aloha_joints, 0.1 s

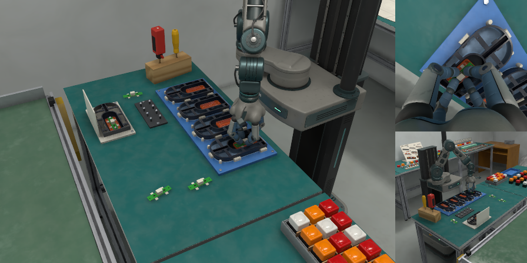R joints 65 -119 24 121 0 35 147, 325 123 844, 0 0 -100, -4 -100 0, 18, tips 0 -18 156, 20 0 157, 0 19 157, -20 0 157. Torso joints 581. Base. Camera 936 941 1675, -37 -69 -62, -88 47 -1
[1.127, -2.080, 0.417, 2.110, -0.001, 0.609, 2.560, 0.12, 0.000, -0.018, 0.156, 0.020, 0.000, 0.157, 0.000, 0.019, 0.157, -0.020, 0.000, 0.157, 0.581, 0.000, 0.000, 0.000]

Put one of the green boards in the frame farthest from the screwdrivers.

[1.125, -2.079, 0.391, 2.110, -0.001, 0.636, 2.561, 0.16, 0.000, -0.023, 0.157, 0.022, 0.000, 0.157, 0.000, 0.023, 0.158, -0.022, 0.000, 0.157, 0.581, 0.000, 0.000, 0.000]
